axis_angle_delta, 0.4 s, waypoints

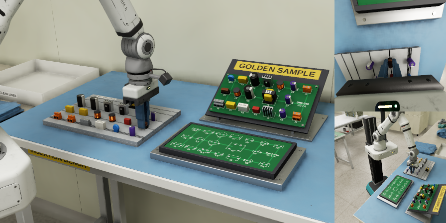R 542 92 31, 0 0 -100, -91 -41 0, 11. Base. Camera -53 -915 553, 51 76 -39, 82 -57 -5

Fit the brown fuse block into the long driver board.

position: 0.1 -0.5 4.2; gripper: 0.0
base: 0.0 0.0 0.0
